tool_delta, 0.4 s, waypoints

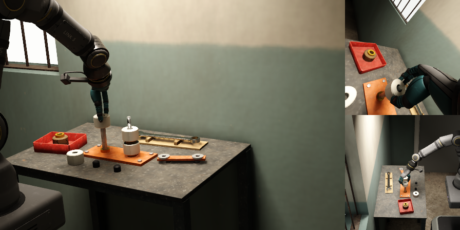R -215 407 1420, 0 100 -1, 2 1 100, 37, tips 12 14 104, 20 64 105, 5 64 105. Base. Camera 1319, -2 28 96, 100 6 0

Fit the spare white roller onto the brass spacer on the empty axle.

R499500557500500500486t501511498i499493499m500496499 B500500500
